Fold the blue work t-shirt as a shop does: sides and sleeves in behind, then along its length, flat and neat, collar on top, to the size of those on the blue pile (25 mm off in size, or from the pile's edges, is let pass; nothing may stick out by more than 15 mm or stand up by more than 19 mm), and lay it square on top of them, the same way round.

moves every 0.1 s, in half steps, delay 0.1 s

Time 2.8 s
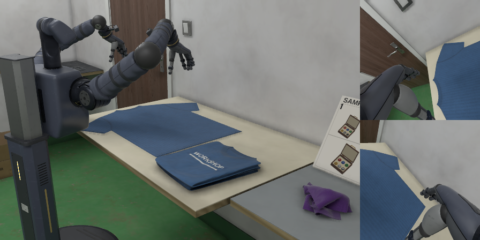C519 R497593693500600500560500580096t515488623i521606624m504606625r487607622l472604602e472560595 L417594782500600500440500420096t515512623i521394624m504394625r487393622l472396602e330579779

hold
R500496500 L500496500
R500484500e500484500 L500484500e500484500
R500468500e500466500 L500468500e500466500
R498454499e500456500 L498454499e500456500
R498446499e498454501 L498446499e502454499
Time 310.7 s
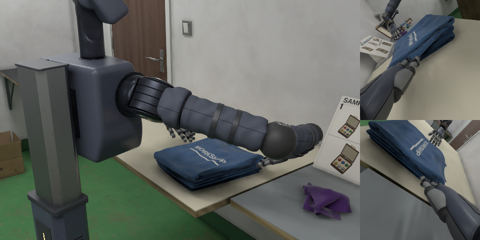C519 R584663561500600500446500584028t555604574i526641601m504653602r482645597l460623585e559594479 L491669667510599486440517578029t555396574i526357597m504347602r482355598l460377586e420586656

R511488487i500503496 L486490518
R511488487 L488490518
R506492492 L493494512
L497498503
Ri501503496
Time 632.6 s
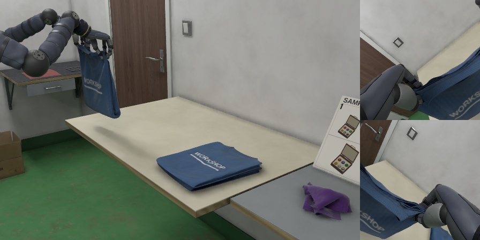C519 R416575689520597514576476561003t514534626i517552626m503552627r487547621l473549609e374565594 L386575732520597514418524448003t515466624i519448626m504448626r487453622l472451609e283562735

R485498490499500502500 L483498490497500505500
R479498485499500502500 L477498485497500505500
R475498484497500505500 L475498484497498503500
R470500481497500505500 L470498481497500505500
R465500477497502505500 L465498478495502505500
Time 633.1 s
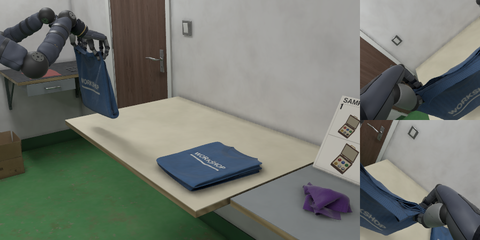C519 R411575686517598512576479561003t514534626i517552626m503552627r487547621l473549609e373566591 L381575729517598512418520447003t515466624i519448626m504448626r487453622l472451609e281563736

R457500472495502505500 L460498474495502505500
R452498470495502505500 L455498471496502507500
R450498468496502507500 L452498470496502507500
R452498468496502507500 L455498471495502505500
R457500470495502505500 L460500474497502505500
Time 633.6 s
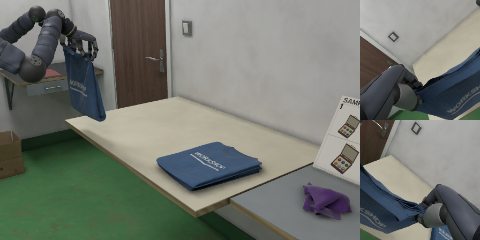C519 R399575678512599509578485560003t514534626i517552626m503552627r487547621l473549609e372569587 L369575721511599507416514448003t515466624i519448626m504448626r487453622l472451609e276565737

R462500475495502505500 L465500477498502507500
R468498480495502505500e502498491 L472500481496502507500
R472500483 L477498485
R477500485497502505500 L480498489497502505500
R482500488497502505500 L485498490497502505500
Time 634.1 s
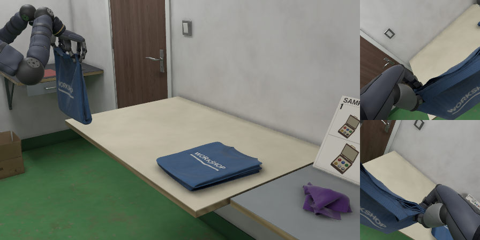C519 R389575672508600506580490559003t514534626i517552626m503552627r487547621l473549609e371570585 L360575715507600505414509449003t515466624i519448626m504448626r487453622l472451609e273566737

R490498494 L492498494
hold
L500500500
hold
hold
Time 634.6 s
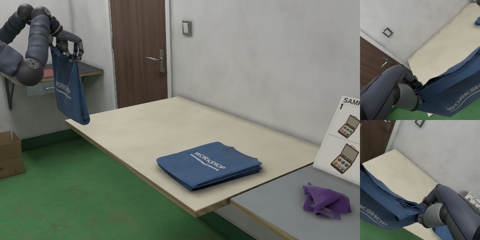C519 R387575670506600504581492559003t514534626i517552626m503552627r487547621l473549609e371570585 L359575714505600504414507450003t515466624i519448626m504448626r487453622l472451609e273566737

B500500498
B501500492
B501500484
B502500477
R501500496 B502500470
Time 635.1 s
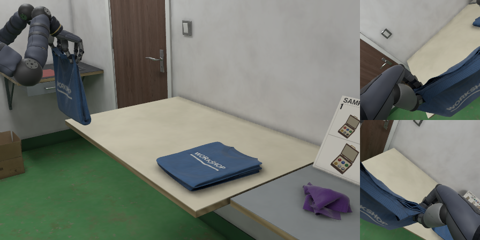C519 R389575667506600504582492556003t514534626i517552626m503552627r487547621l473549609e370570580 L362575712506600503412507453003t515466624i519448626m504448626r487453622l472451609e279566737

L501498496 B503500462
L501498496 B503500455
B504500450
R501500498 B504500445
B505500439
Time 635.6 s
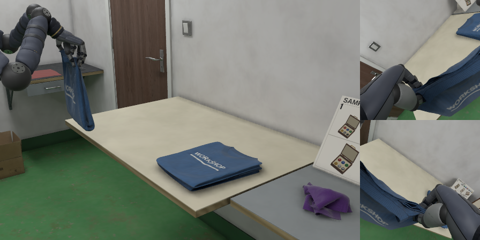C519 R397575645507600503590492542003t514534626i517552626m503552627r487547621l473549609e364570562 L378575694506600502406507468003t516466624i519448626m504448626r487453622l472451609e302566732

B505500433
R499498496 B506500429
B506500426
L499498498500502500500 B506500423
B506500421
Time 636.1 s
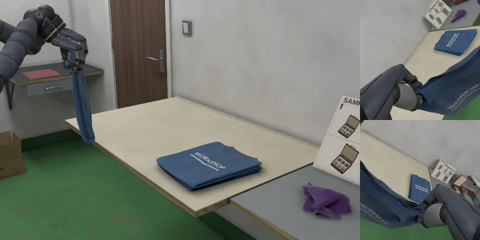C519 R402575608507600501598492516003t514534626i517551626m503552627r487547621l473549609e347570536 L397575661506600501400506494003t516466624i519448626m504449626r487453622l472451609e334566717

B506499419
B506499418
L499500498 B506499418
Le503494503 B507499418
B507499419
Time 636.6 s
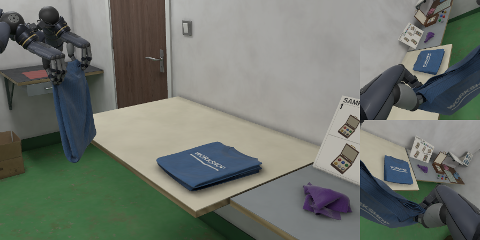C519 R396575565507600499599492485003t513534626i517551626m503552627r487547621l473549609e321570514 L406575617506600499404506526003t516466624i519448626m504449625r487453622l472451609e365565691

L498498501 B506499422
B505499425
B505499428
B506499431
B505500436
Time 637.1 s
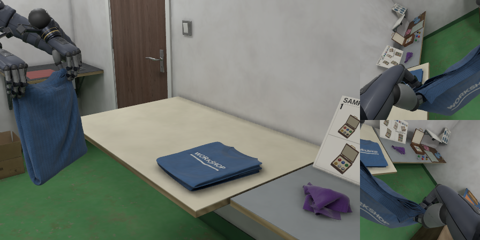C519 R377575529507600497590492457002t513534626i517551626m503552627r487547621l473549609e292570502 L403575575506600497415506553003t517466624i519448626m504449625r487453622l472451609e385565659

L501500502 B504500442
R501500502 B504500447
B504500453
B503500459
R501498502 B503500466
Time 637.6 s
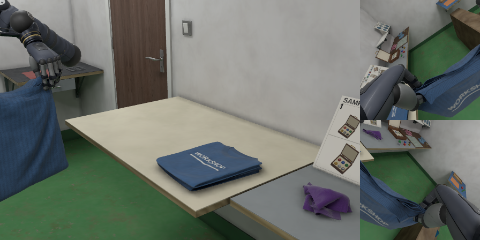C519 R359575507506600495579492439002t513534626i517551626m503552627r487547621l473549609e270571499 L393575548505600496428506569003t517466624i519448626m504449625r487453622l472451609e392565634

B502500473
L503500503 B501500481
R501500504 B501500488
hold
L501498502500498500500 B504500499
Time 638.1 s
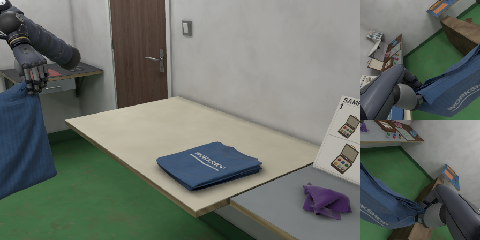C519 R351575500506600495574492433002t513534626i517551626m503552627r487547621l473549609e264571499 L388575538505600495434506575003t517466624i519448626m504449625r487453622l472451609e394565626

B510500500
R503500497 B518500501
B525500501
B532500501
B539500500
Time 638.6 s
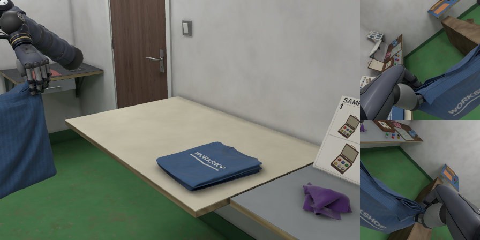C519 R357575494506600495574492433002t513534626i517551626m503552627r487547621l473549609e272570491 L394574532505600495433507574003t517466624i519448626m504449625r487453622l472451609e402565618

B545500500
L502500499 B550500500
B554500500
B558500500
B562500500
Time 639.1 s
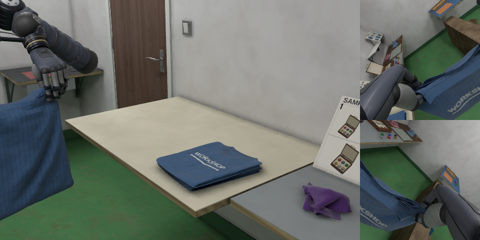C519 R376575475506600495574492433002t513534626i517551626m503552627r487547621l473549609e292570471 L413574512505600495433507574003t517466624i519448626m504449625r487453622l472451609e422565598

B565500500
B566500500
B567500500
B568500500
B567500500
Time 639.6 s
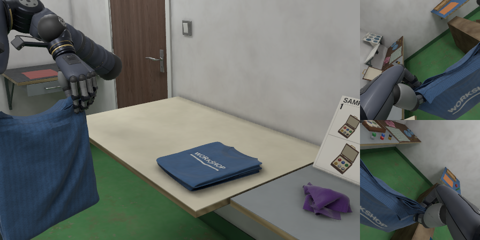C519 R402575449506600495574492433002t513534626i517551626m503552627r487547621l473549609e318570444 L439575486505600496433506574003t517466624i519448626m504449625r487453622l472451609e448565572

B565500500
B562500500
B559500500
B556500500
B551500500
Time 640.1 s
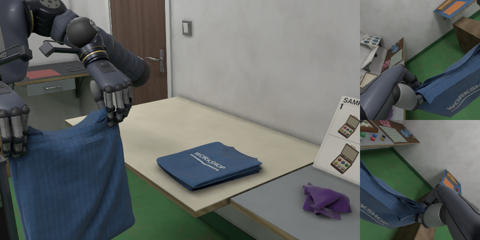C519 R427575424505600495574493433002t513534626i517551626m503552627r487547621l473549609e342570420 L464575461505600496433506574003t517466624i519448626m504449625r487453622l472451609e472565547

B545500500
B540500500
B534500499
B527500499
B520500500
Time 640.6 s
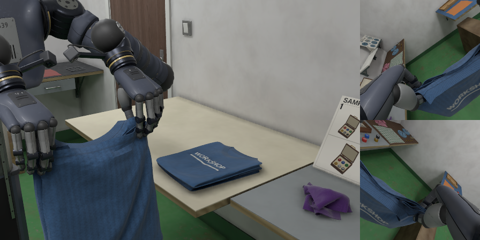C519 R443575407505600495574493433002t513534626i517551626m503552627r487547621l473549609e356570405 L480575445504600496433506574003t517466624i519448626m504449625r487453622l472451609e486565532

B512500500
B505500500
B501500503
B501500510
B502500518
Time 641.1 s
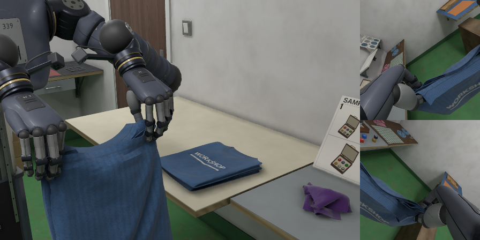C519 R446575405506600495574492434002t513534626i517551626m503552627r487547621l473549609e360570403 L483574443505600496433506574003t517466624i519448626m504449625r487453622l472451609e489565531

B504500526
R506502500 L506502500 B505500533
B506500540
B507500547
B507500553
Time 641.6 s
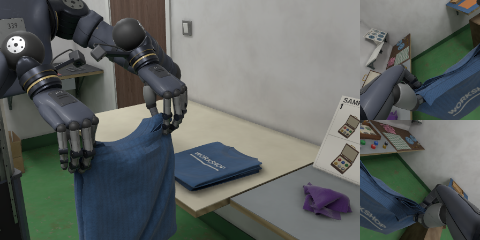C519 R462575414506600496582493443002t513534626i517551626m503552627r487547621l473549609e378570401 L494575455505600496424506565003t517466624i519448626m504449625r487453622l472451609e488565546

B508500558
R501498502 L501500504 B509500563
B510501568
L501500502 B510501573
R501500504 B511501575
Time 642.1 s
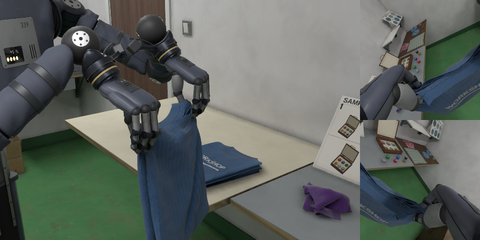C519 R488575437507600497593492464002t513534626i517551626m503552627r487547621l473549609e412570404 L510575485506600498411506545003t516466624i519448626m504449625r487453622l472451609e482565572

B511501578
B511501580
B512501582
B512501582
B512501582
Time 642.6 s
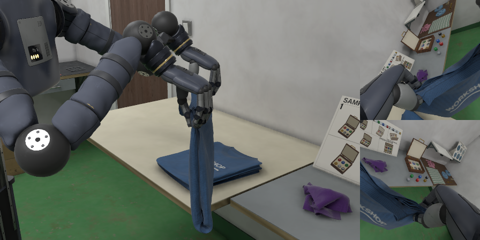C519 R513575474508600500600492494002t514534626i517551626m503552627r487547621l473549609e450570420 L519575526506600499402506516003t516466624i519448626m504449625r487453622l472451609e466565601

B511501580
B511501579
B511501577
B511501573
B510501569
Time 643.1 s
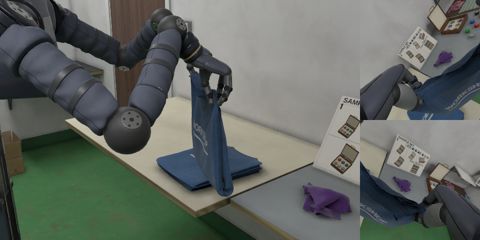C519 R525575516507600502597493525002t514534626i517551626m503552627r487547621l473549609e481570445 L515575568506600501401506486003t516466624i519448626m504449625r487453622l472451609e442565623

B509501565
B508501560
B508501555
R497498497 B507501549
B506501542
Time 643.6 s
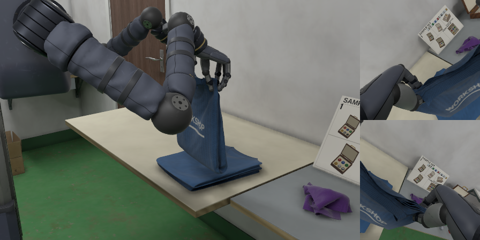C519 R526575550507600503588492547002t514534626i517551626m503552627r487547621l473549609e499570470 L503575598506600503407506463003t516466624i519448626m504449626r487453622l472451609e420565634

L501498498 B505501535
B504501528
R501498496 B503500521
B502500514
L501500496
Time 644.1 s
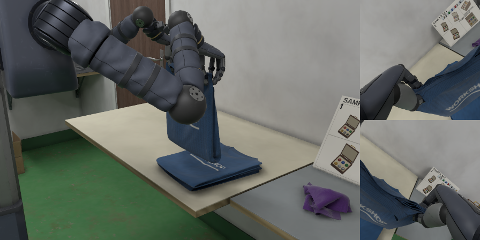C519 R523575566506600504582492556002t514534626i517552626m503552627r487547621l473549609e505570482 L496575611505600503412506453003t516466624i519448626m504449626r487453622l472451609e411565637

hold
hold
hold
hold
hold
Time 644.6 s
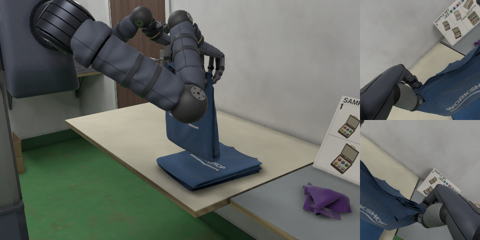C519 R523575567506600504582492557002t514534626i517552626m503552627r487547621l473549609e505570482 L495575611505600504412506452003t515466624i519448626m504449626r487453622l472451609e411565637

hold
hold
hold
hold
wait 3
R483508492 L483508492
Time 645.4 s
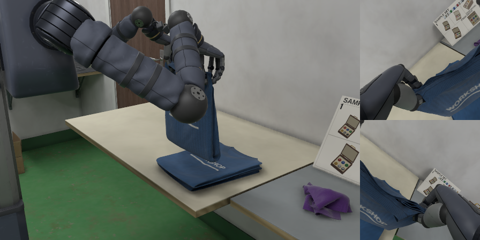C519 R523575567506600504582492557002t514534626i517552626m503552627r487547621l473549609e505570482 L495575612505600503412506452003t515466624i519448626m504449626r487453622l472451609e411565637

R467516484 L467516484
R462518481 L462518481
R466516480 L464518483
R469518484498500501500 L469520486
R474520487 L474522487
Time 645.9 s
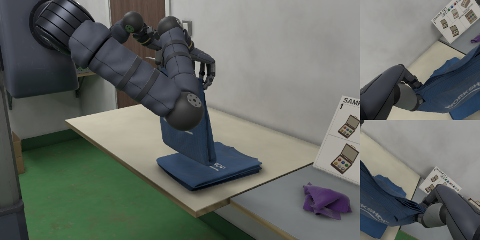C519 R514580562506600504582493557002t514534626i517552626m503552627r487547621l473549609e502575478 L486580607506600504412507452003t515466624i519448626m504449626r487453622l472451609e404569637

R476520488 L476522488
R476522488499500502500 L476520488
R476520488 L476520488
R478520489 L478520489499500502500
R485520492499500502500 L483520492
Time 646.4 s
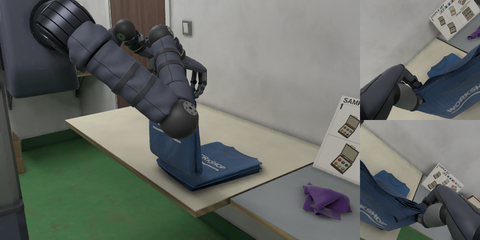C519 R507586559505600503582494557002t515534626i517552626m503552627r487547621l473549609e498578474 L480586604505600503412506452003t515466624i519448626m504449626r487453622l472451609e398573637

R490520492 L488518495
R493518496 L495518495499500502500
R496516499 L497516497
R498514499499500502500 L498514499
R499512498 L500512500499500502500
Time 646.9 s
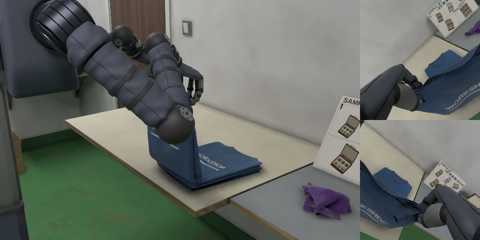C519 R506591558504600502582496557002t515534626i517551626m503552627r487547621l473549609e496580472 L478591603504600502412504452003t515466624i519448626m504449626r487453622l472451609e396575636

R502512501499500502500 L503512503
R507514504 L505512505499500502500
R511512509499500502500 L510512508
R513510511 L515512508498500501500
R515510510499500502500 L515510510499500502500
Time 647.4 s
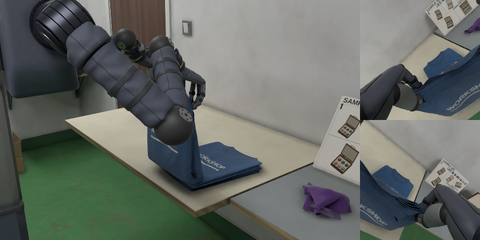C519 R508594560502600501582498557002t515534626i517551626m503552627r487547621l473549609e496581472 L480594604502600501412502452003t516466624i519448626m504449626r487453622l472451609e396575636

R515510510499498502500 L516510512497500503500
R518510512499498502500 L518510512497500503500
R520510513497500505500 L518512512499500504500
R521512515 L520510513499500504500
R523512515499500502500 L521512515497498503500e511492503
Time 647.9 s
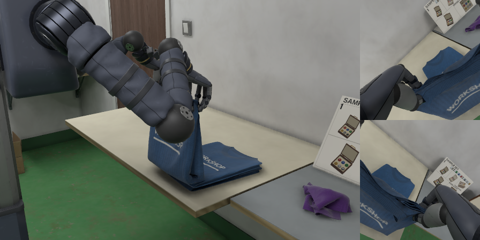C519 R513597563498600499582502557002t515534626i517551626m503551627r487547621l473549609e497580475 L485597608498600499412497452003t516466624i519448626m504449626r487453622l472451609e398575635

R523514515497500505500 L521514515497498503500
R523516516497500505500e508492512 L521516517497500505500
R525520516497500505500 L523520516497500505500
R528520517497498505500 L525520516497500505500
R526522518497498505500 L526522518497500505500
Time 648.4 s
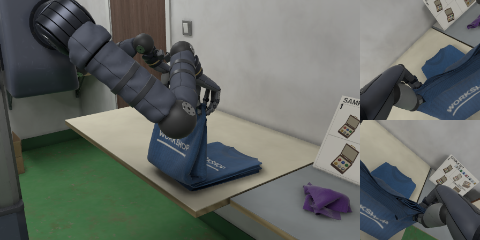C519 R520602567493600496581508557002t515534626i517551626m503551627r487547621l473549609e498579479 L491602612493600496413492452003t516466624i519448626m504449626r487453622l472451609e402574635

R526522518497500505500 L526522518497498505500
R526522518i502485494 L525522516497498503500
R523522516499500502500 L523522516497500503500
R523524516497498503500 L523522516499500502500
R523524516497500503500m501490495 L523524515499500502500
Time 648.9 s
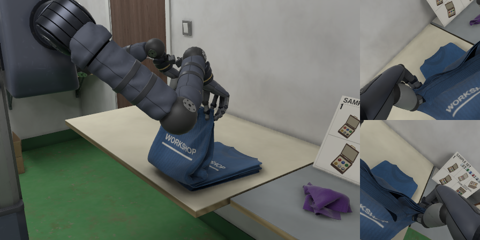C519 R526609572489599493581513558002t516533626i524550625m503552627r487547621l473549609e498578484 L498609617489599493414487451003t516466624i519448626m504449626r487453622l472451609e406574633

R523524516499500504500 L523524515499500504500
R523524515499500504500 L521524517499498504500
R525526514499500502500t502531488 L523526515497498503500
R523524515499498502500 L520526513497500503500
R513514509 L513514509
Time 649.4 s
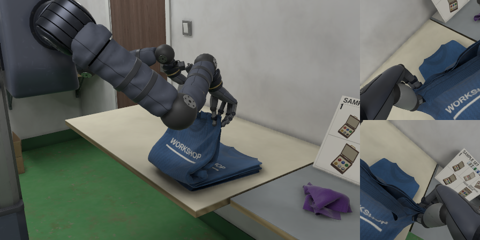C519 R533616577485598491580517558002t516533626i524549625m503552627r487547621l473549609e499577490 L504616621485598490414482451003t516466624i519448626m504449625r487453622l472451609e411574630

R503504503500500500500
hold
L498498499
hold
hold
